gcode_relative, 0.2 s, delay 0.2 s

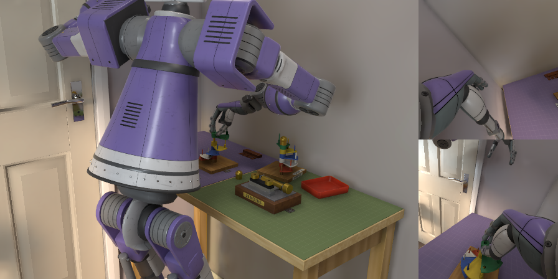R 407 111 930, -32 32 -89, 25 94 25, 11, tips 16 31 124, 23 56 125, 6 58 126, -10 41 61. L 423 399 1178, 0 0 -100, -100 0 0, 96, tips 15 12 123, 21 -106 124, 4 -106 125, -13 -107 122. Base. Camera -917 -731 1420, 79 52 -32, 55 -83 1

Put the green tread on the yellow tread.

T1 G91 G1 X0.2 Y-0.1 Z-0.8 A0.1 B1.5 C0.3 S0.0
